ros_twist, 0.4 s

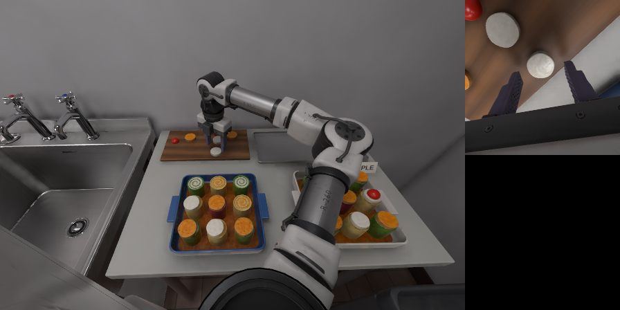R 693 277 55, 0 0 -100, -21 -98 0, 58. Base. Head 22 45. Camera 245 30 509, 66 26 -71, 37 -93 0

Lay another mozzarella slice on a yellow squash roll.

twist: {linear: {x: 0.003, y: 0.005, z: -0.062}, angular: {x: 0.00, y: 0.00, z: 0.00}}
gripper: {position: 0.055}
cmd_vel: {linear: {x: 0.000, y: 0.000}, angular: {z: 0.000}}
head: {pan: 0.00, tilt: 0.00}
